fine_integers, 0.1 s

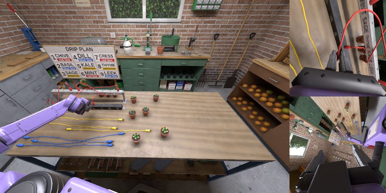R 310 -367 561, 37 78 -51, -89 14 -44, 94. L 469 532 84, 51 31 -80, 86 -23 46, 13. Base. Head 15 42. Camera 130 21 606, 72 19 -67, 26 -97 0
30996,-36700,56070,-15618,14359,3561,9400,46850,53200,8358,21927,18828,9436,1347,0,0,0,2634,7341

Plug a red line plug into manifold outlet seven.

31020,-36663,56081,-15617,14360,3556,9400,46964,52868,9335,22534,17094,13589,0,-2,-1,4,2630,7340
